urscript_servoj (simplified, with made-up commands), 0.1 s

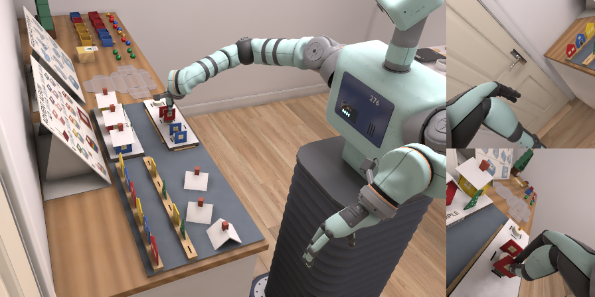R joints 31 70 -35 93 85 -131 165, 427 -532 86, 0 -7 -100, -13 -99 7, 0, tips 13 32 105, 14 43 105, 6 37 54. L joints 69 104 -56 133 98 -74 77, 405 315 285, 0 0 -100, -100 0 0, 81, tips 13 10 103, 18 -89 104, 3 -90 105. Torso joints 319. Base. Camera 813 634 849, -37 -70 -60, -91 41 8
right: servoj([0.5492, 1.2250, -0.6143, 1.6178, 1.4918, -2.2901, 2.8883])
right: rq_move(255)
right: set_thumb([0.013, 0.032, 0.105])
right: set_index([0.014, 0.043, 0.105])
right: set_middle([0.006, 0.037, 0.054])
left: servoj([1.2054, 1.8125, -0.9708, 2.3272, 1.7115, -1.2893, 1.3499])
left: rq_move(0)
left: set_thumb([0.013, 0.010, 0.103])
left: set_index([0.018, -0.089, 0.104])
left: set_middle([0.003, -0.090, 0.105])
set_torso([0.319])
set_base([0.000, 0.000, 0.0000])

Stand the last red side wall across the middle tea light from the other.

right: servoj([0.5532, 1.2179, -0.6148, 1.6033, 1.4915, -2.2855, 2.8744])
right: set_thumb([0.015, 0.040, 0.102])
right: set_index([0.015, 0.040, 0.104])
right: set_middle([0.006, 0.037, 0.055])
set_base([0.000, 0.000, 0.0001])
